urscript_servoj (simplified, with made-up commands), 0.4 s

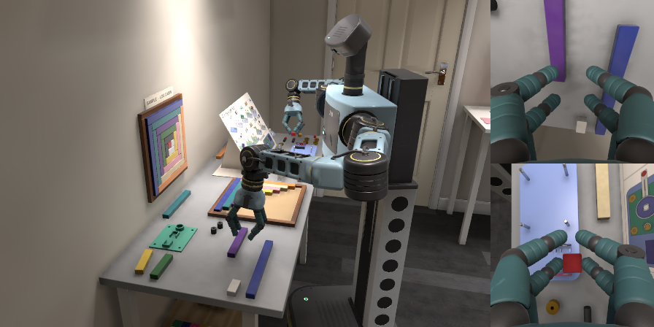R joints 90 133 -96 97 119 -100 -13, 154 -533 99, 8 55 -83, 94 -32 -12, 8, tips 19 -13 130, 19 11 129, -19 18 131, -19 -18 131. L joints 100 76 -106 126 80 -80 33, 416 298 75, 16 5 -99, -95 29 -14, 29, tips 18 22 131, 19 -22 131, -19 -22 131, -19 22 131. Torso joints 629. Base. Camera 442 1252 675, -3 -92 -38, -100 4 -1
right: servoj([1.5786, 2.3127, -1.6790, 1.7008, 2.0778, -1.7374, -0.2305])
right: rq_move(238)
right: set_thumb([0.019, -0.013, 0.130])
right: set_index([0.019, 0.011, 0.129])
right: set_middle([-0.019, 0.018, 0.131])
right: set_ring([-0.019, -0.018, 0.131])
left: servoj([1.7446, 1.3350, -1.8452, 2.1910, 1.3898, -1.3952, 0.5826])
left: rq_move(190)
left: set_thumb([0.018, 0.022, 0.131])
left: set_index([0.019, -0.022, 0.131])
left: set_middle([-0.019, -0.022, 0.131])
left: set_ring([-0.019, 0.022, 0.131])
set_torso([0.629])
set_base([0.000, 0.000, 0.0000])

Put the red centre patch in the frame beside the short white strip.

right: servoj([1.5488, 2.1775, -1.6864, 2.0560, 2.0634, -1.7351, -0.1629])
right: rq_move(237)
right: set_thumb([0.019, -0.012, 0.129])
right: set_middle([-0.019, 0.011, 0.129])
right: set_ring([-0.019, -0.011, 0.129])
left: servoj([1.7491, 1.4042, -1.8424, 1.7604, 1.5513, -1.4359, 0.0386])
left: rq_move(189)
left: set_middle([-0.019, -0.021, 0.131])
set_base([0.000, 0.000, -0.0001])
